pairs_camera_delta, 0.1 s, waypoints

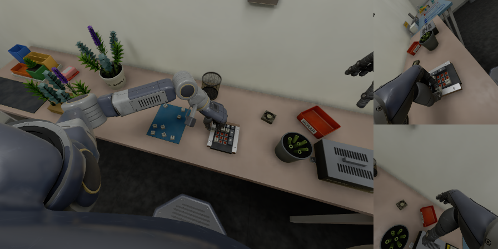R 443 -100 414, 0 52 86, 30 -82 49, 96, tips 15 -12 123, 21 106 124, 4 106 125, -13 107 122, -28 104 102. L 105 15 632, 0 52 86, -99 -10 6, 4, tips 15 -33 125, 16 -59 126, 7 -44 70, -10 -41 62, -21 -39 57. Base. Head 17 59. Camera 1468, 0 -52 -86

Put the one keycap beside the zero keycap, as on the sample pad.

R: position x=+0 y=+1 z=+0 | L: position x=+13 y=+9 z=-1 rotation rx=+0.0 ry=+2.8 rz=+4.8 grip=-4 thumb thumb_x=+0 thumb_y=-5 thumb_z=-1 index index_x=+0 index_y=+5 index_z=-1 middle middle_x=+0 middle_y=+0 middle_z=+0 ring ring_x=+0 ring_y=+0 ring_z=+0 little little_x=+0 little_y=+0 little_z=+1 | base forward=+0 left=-1 turn_left=+0.0 | head pan=+0.0 tilt=-0.1
